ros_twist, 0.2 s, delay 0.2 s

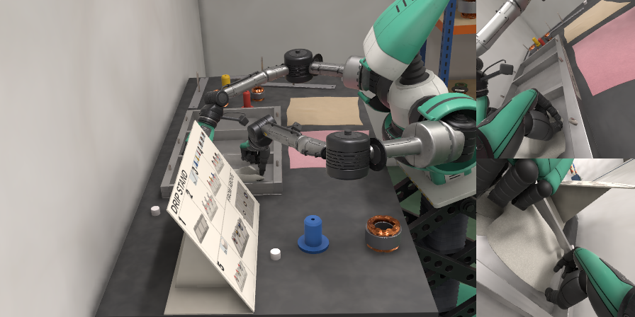R 695 -166 28, 43 -6 -90, 20 98 3, 21, tips 15 22 124, 15 72 125, 6 44 74, -10 40 66, -22 39 60. L 500 -119 19, 1 -4 -100, -6 100 -4, 0, tips 15 -40 124, 17 -53 125, 7 -44 73, -10 -40 65, -21 -40 58. Base. Camera 722 1360 845, -9 -88 -46, -99 14 -7

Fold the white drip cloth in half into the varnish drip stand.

right_twist: {linear: {x: 0.006, y: 0.000, z: -0.008}, angular: {x: 0.00, y: 0.00, z: 0.00}}
right_gripper: {position: 0.021}
right_thumb: {thumb_x: 0.000, thumb_y: 0.000, thumb_z: 0.000}
right_index: {index_x: 0.000, index_y: 0.000, index_z: 0.000}
right_middle: {middle_x: 0.000, middle_y: 0.000, middle_z: 0.000}
right_ring: {ring_x: 0.000, ring_y: 0.000, ring_z: 0.000}
right_little: {little_x: 0.000, little_y: 0.000, little_z: 0.000}
left_twist: {linear: {x: 0.000, y: 0.000, z: 0.000}, angular: {x: 0.00, y: 0.00, z: 0.00}}
left_gripper: {position: 0.000}
left_thumb: {thumb_x: 0.000, thumb_y: 0.000, thumb_z: 0.000}
left_index: {index_x: 0.000, index_y: 0.000, index_z: 0.000}
left_middle: {middle_x: 0.000, middle_y: 0.000, middle_z: 0.000}
left_ring: {ring_x: 0.000, ring_y: 0.000, ring_z: 0.000}
left_little: {little_x: 0.000, little_y: 0.000, little_z: 0.000}
cmd_vel: {linear: {x: 0.000, y: 0.000}, angular: {z: 0.00}}
